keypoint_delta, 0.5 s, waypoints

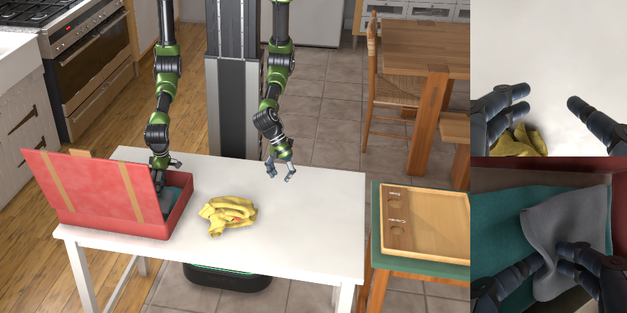R -311 1178 1508, -12 85 -51, -20 -52 -83, 13, tips 0 -14 143, 12 16 146, -12 16 145. L 154 1134 1546, 0 100 0, 79 0 -61, 40, tips 0 29 145, 12 -28 146, -12 -28 146. Base. Camera 1232, -1 56 83, 100 1 0

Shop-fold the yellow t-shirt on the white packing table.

R501497503506513521496486479t500486502i500512501m500511501 L500500500496500503504500497t500500500i500499500m500500500 B500500500
